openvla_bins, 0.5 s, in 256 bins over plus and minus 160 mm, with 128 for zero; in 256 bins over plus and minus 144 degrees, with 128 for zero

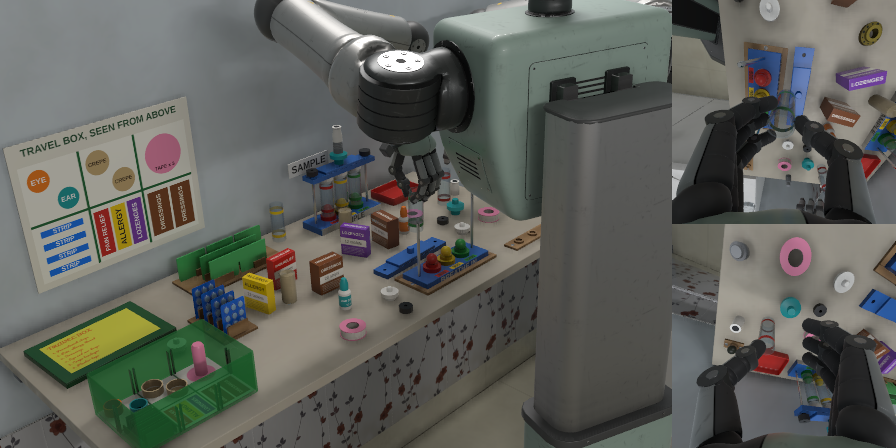R 292 -161 1980, -11 90 43, -33 37 -87, 43, tips 0 -31 145, 23 29 147, 0 30 147, -23 29 147. L 161 -67 1723, 9 91 39, -71 -22 67, 27, tips 0 20 144, 23 -16 145, 0 -24 147, -23 -16 145. Base. Camera 1759, -6 -90 -42

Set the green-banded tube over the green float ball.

109 124 164 129 136 134 87 128 128 128 128 128 128 128 128 128 128 128 128 197 137 142 128 130 129 24 128 128 128 128 128 128 128 129 128 128 128 128 128 128 128
